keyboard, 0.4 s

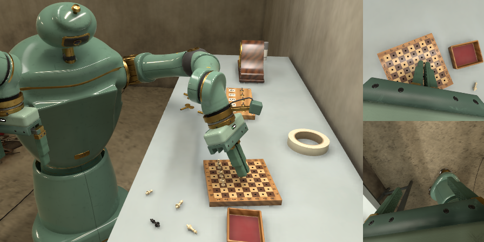R -373 400 601, 0 100 0, -97 0 22, 110. L 138 431 586, 40 88 -25, -55 1 -84, 5. Camera 1283, 0 46 89, 100 1 0

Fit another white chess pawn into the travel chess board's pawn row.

L> a33 f5 s23 i4 e16 j4 x5
